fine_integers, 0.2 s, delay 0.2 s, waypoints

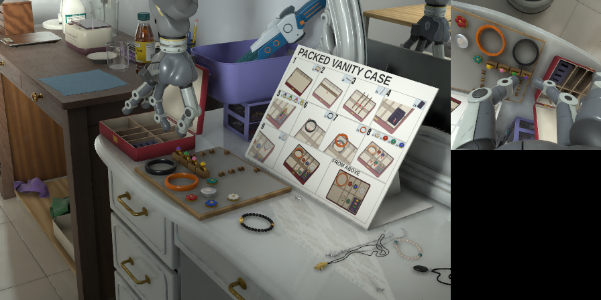R 567 228 109, -1 2 -100, -42 91 2, 26, tips 0 -26 176, 30 124 157, 0 24 178, -30 124 157. Camera 101 -1038 613, 39 83 -39, 91 -42 2
56737,22831,10900,6791,-30602,-274,2644,0,-2596,17599,3034,12448,15698,0,2379,17807,-3034,12404,15726

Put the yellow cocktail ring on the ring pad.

59868,14272,9687,10401,-29516,-526,1233,0,-1899,17345,3034,11984,16083,0,1343,17504,-3034,11859,16233
